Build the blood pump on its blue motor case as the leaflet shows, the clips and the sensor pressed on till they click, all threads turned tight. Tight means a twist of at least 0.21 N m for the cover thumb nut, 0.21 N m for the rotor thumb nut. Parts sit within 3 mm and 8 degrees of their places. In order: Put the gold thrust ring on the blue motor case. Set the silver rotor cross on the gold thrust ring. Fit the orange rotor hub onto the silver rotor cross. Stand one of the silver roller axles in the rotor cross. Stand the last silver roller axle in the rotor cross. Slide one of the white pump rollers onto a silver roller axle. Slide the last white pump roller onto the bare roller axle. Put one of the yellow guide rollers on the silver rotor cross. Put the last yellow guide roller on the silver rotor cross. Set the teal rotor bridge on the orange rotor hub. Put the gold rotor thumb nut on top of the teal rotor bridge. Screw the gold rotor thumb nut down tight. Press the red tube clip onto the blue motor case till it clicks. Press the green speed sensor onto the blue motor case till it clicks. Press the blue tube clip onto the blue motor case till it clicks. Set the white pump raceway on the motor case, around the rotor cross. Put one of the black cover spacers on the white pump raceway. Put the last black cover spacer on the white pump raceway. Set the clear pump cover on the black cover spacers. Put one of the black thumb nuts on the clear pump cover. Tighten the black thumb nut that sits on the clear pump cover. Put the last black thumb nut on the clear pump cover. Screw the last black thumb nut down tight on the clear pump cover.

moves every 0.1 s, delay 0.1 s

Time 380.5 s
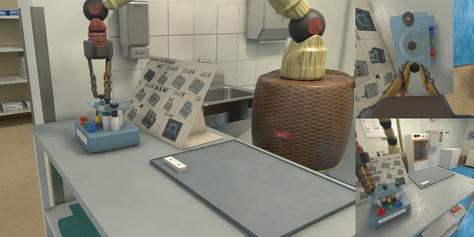C516 R431555543500600500409500458027e527444556

hold
R502498500500503500500
R502498500500522500500
R502498500499543501500
R502498500499554501500
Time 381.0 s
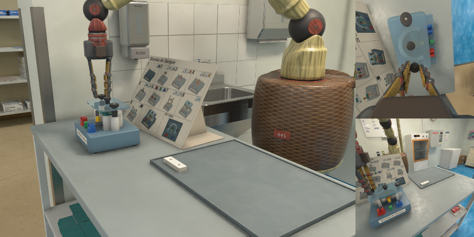C516 R431555543499600501405500468027e527444556

R502498500500556500500
R502498500500556500500
R502498500500557501500
R502498500499557501500
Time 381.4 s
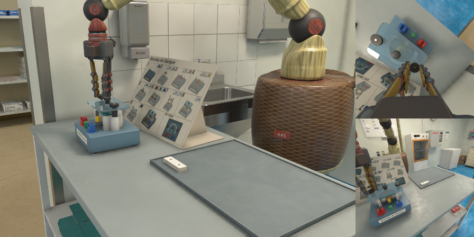C516 R431555542500600501410499543027e528444556

R502498500499557501500
R502498500500556501500
R502498500500556500500
R502498500499556501500
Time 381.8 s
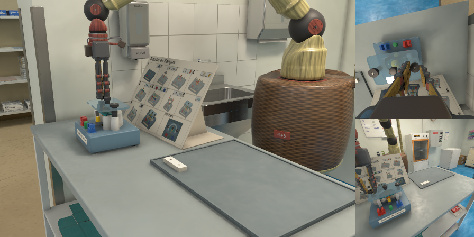C516 R431555542499600501468499595027e528444556

R502498500499557501500
R502498500500557500500
R502498501499557500500
R502498501499556501500
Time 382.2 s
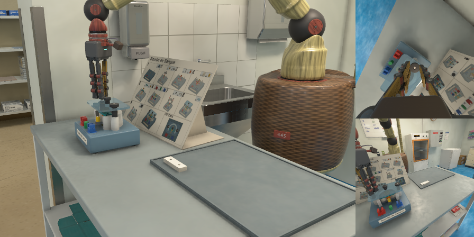C516 R431555542499600501546499589027e528444556

R502498501500556500500
R502498501500557500500
R502498501500557501500
R502498501500557501500
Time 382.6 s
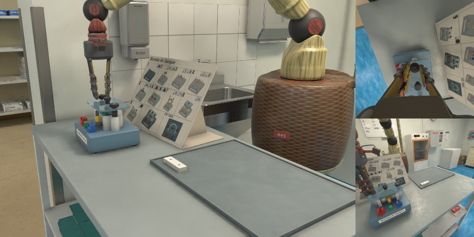C516 R431555542500600501596500529027e528444556

R502498501500556500500
R502498501500557500500
R502498501500557501500
R502498501500557501500
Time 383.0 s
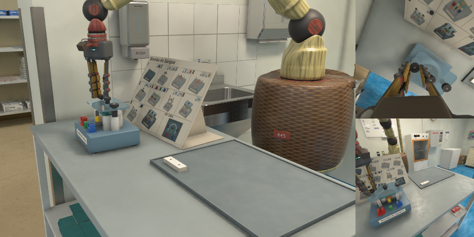C516 R431555542500600501588501452027e527444556

R502498501499553500500
R502498501500534500500
R502498501500514500500
hold
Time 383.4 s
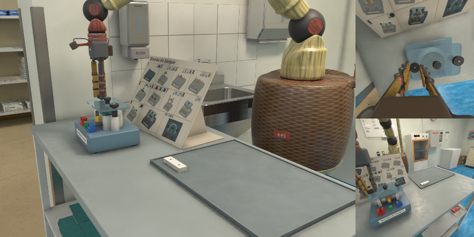C516 R431555542499600500537501407027e527444556

hold
R503498500500500500510
hold
hold
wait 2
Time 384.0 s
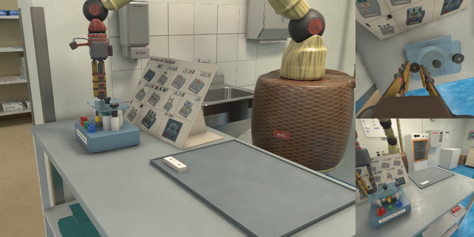C516 R431555542499600501535501406027e528444556

hold
R501498500500496500500
R501498501500477500500
R502498501500455500500
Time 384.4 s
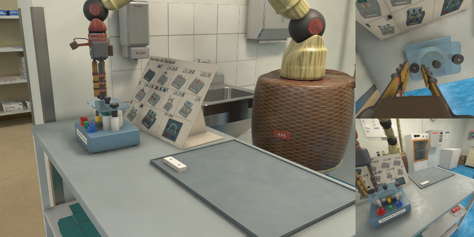C516 R431555542499600500536501407037e527444556

R503498501500443500500
R503498500500441500500
R502498500500441500500
R502498500500441500500
